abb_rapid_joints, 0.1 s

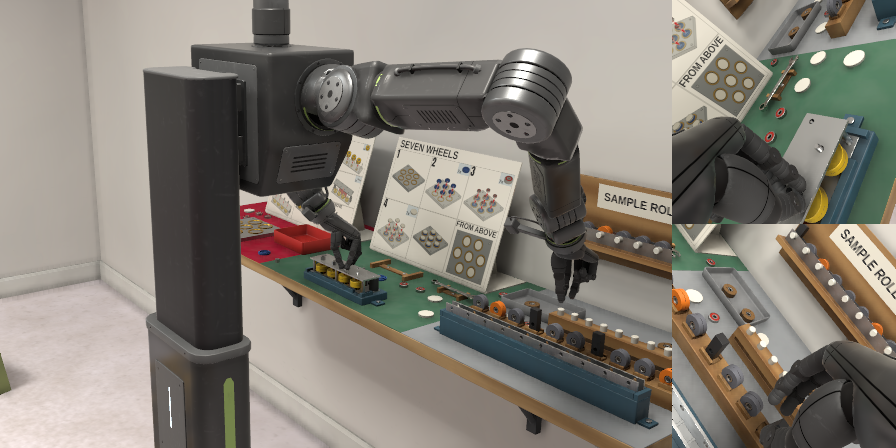R joints -18 101 -22 119 43 -17 47, 401 -379 152, 0 0 -100, 96 29 0, 16, tips 12 25 104, 20 54 105, 5 54 106, -8 33 55, -18 33 50. L joints 82 56 -140 129 -4 -44 95, 344 173 67, -2 -2 -100, -87 49 1, 0, tips 13 -31 105, 21 -43 106, 4 -45 105, -9 -35 49, -18 -34 45. Torso joints 824. Base. Camera -705 -1219 640, 57 78 -27, 81 -59 1
T_ROB_R: MoveAbsJ [-18.3,100.9,-21.7,119.0,43.3,-16.9,46.8], vmax, fine, tool0;
T_ROB_R: g_MoveTo 16.3;
T_ROB_R: Set_thumb [12.3,25.0,104.3];
T_ROB_R: Set_index [20.1,53.7,105.4];
T_ROB_R: Set_middle [5.0,54.1,105.7];
T_ROB_R: Set_ring [-8.3,33.5,55.4];
T_ROB_R: Set_little [-18.0,33.1,50.2];
T_ROB_L: MoveAbsJ [82.4,56.1,-140.1,128.6,-4.3,-43.6,95.3], vmax, fine, tool0;
T_ROB_L: g_MoveTo 0.0;
T_ROB_L: Set_thumb [13.1,-31.2,104.7];
T_ROB_L: Set_index [20.9,-43.0,105.8];
T_ROB_L: Set_middle [4.5,-44.7,104.8];
T_ROB_L: Set_ring [-8.8,-35.4,49.4];
T_ROB_L: Set_little [-18.1,-34.0,44.5];
Set_torso [824.5];
Set_base [0.0,0.0,0.0];

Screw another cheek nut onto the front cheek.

T_ROB_R: MoveAbsJ [-18.5,100.8,-21.6,119.0,43.3,-17.0,46.7], vmax, fine, tool0;
T_ROB_R: g_MoveTo 16.4;
T_ROB_R: Set_thumb [12.3,24.6,104.4];
T_ROB_R: Set_index [20.1,53.8,105.3];
T_ROB_R: Set_middle [5.0,54.2,105.7];
T_ROB_R: Set_ring [-8.3,33.4,55.3];
T_ROB_R: Set_little [-17.8,33.1,50.3];
T_ROB_L: MoveAbsJ [88.3,57.6,-143.6,122.5,1.0,-18.6,71.6], vmax, fine, tool0;
T_ROB_L: Set_thumb [13.1,-38.2,102.7];
T_ROB_L: Set_index [19.1,-38.1,104.0];
T_ROB_L: Set_middle [5.5,-42.7,103.8];
T_ROB_L: Set_ring [-8.9,-35.5,49.3];
T_ROB_L: Set_little [-17.7,-33.5,44.9];
Set_base [-0.1,0.0,0.0];
